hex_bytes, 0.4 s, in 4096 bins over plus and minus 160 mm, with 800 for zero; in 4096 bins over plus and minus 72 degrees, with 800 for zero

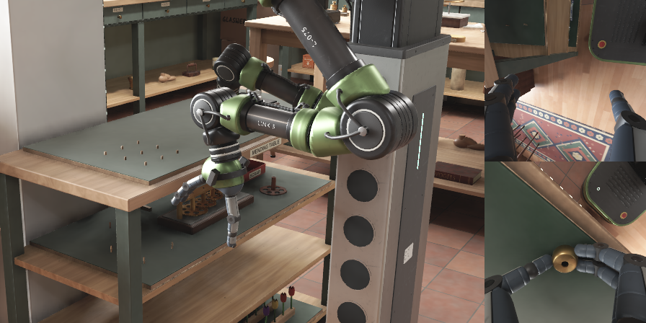R -28 553 1850, 0 100 1, 18 1 -98, 27, tips 0 -24 129, 12 20 130, -12 20 130. L -60 573 1373, -31 92 23, 74 39 -55, 126, tips 0 75 145, 12 -74 147, -12 -74 147. Base. Camera 565, 1 31 95, 100 -3 0

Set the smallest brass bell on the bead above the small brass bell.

8017F87A0800800800E998008177F28007F17F98007E47EE800800800800800800000800800800800800800800800800800800800
